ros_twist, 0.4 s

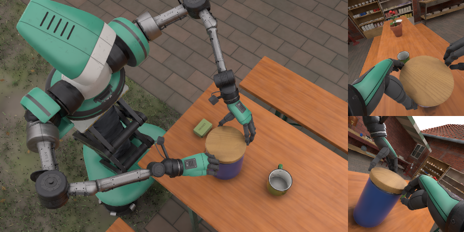R 590 63 187, 26 47 -84, 59 61 53, 5, tips 15 37 124, 21 58 126, 4 56 125, -12 57 122, -28 59 109. L 584 210 183, 3 -39 -92, -99 -10 1, 96, tips 13 14 121, 21 -107 123, 4 -106 125, -12 -107 122, -28 -105 102. Camera 901 -324 1446, -38 31 -87, 75 65 -9

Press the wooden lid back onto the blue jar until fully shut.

right_twist: {linear: {x: -0.001, y: -0.004, z: -0.004}, angular: {x: 0.00, y: 0.00, z: 0.00}}
right_gripper: {position: 0.014}
right_thumb: {thumb_x: 0.000, thumb_y: 0.000, thumb_z: 0.000}
right_index: {index_x: 0.001, index_y: -0.004, index_z: 0.000}
right_middle: {middle_x: 0.000, middle_y: 0.000, middle_z: 0.000}
right_ring: {ring_x: 0.000, ring_y: 0.000, ring_z: 0.000}
right_little: {little_x: 0.000, little_y: 0.000, little_z: 0.000}
left_twist: {linear: {x: -0.001, y: -0.003, z: -0.003}, angular: {x: 0.00, y: 0.00, z: 0.00}}
left_gripper: {position: 0.090}
left_thumb: {thumb_x: 0.000, thumb_y: 0.000, thumb_z: 0.000}
left_index: {index_x: 0.000, index_y: 0.000, index_z: 0.000}
left_middle: {middle_x: 0.000, middle_y: 0.000, middle_z: 0.000}
left_ring: {ring_x: 0.000, ring_y: 0.000, ring_z: 0.000}
left_little: {little_x: 0.000, little_y: 0.000, little_z: 0.000}
